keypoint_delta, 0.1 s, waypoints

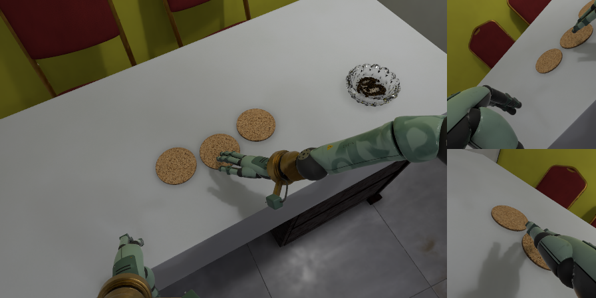R 7 631 264, -25 94 -21, -65 0 76, 25, tips 47 87 62, 22 120 81, 4 129 85. L -161 533 79, 0 100 0, 46 0 -89, 81, tips 13 10 103, 18 -89 104, 3 -90 105. Camera 1420, -5 87 50, 100 6 0

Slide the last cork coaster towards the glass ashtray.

R503506501499499502505500495t501500500i500500500m500500500 L499501500499499500499499499
